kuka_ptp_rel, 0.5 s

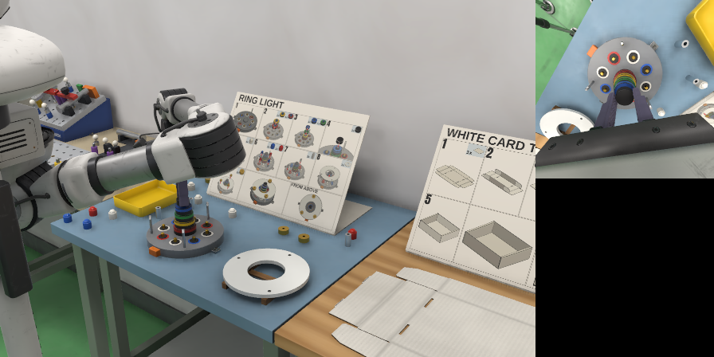R joints 65 106 -84 128 -74 85 -82, 613 4 110, 0 -1 -100, 58 81 0, 29. Torso joints 594. Base. Camera -219 -927 668, 72 58 -38, 62 -78 -2

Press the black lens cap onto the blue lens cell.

PTP_REL {A1 -0.40, A2 -0.78, A3 -1.79, A4 0.19, A5 -1.63, A6 -0.89, A7 0.26}
GRIP(0.0)
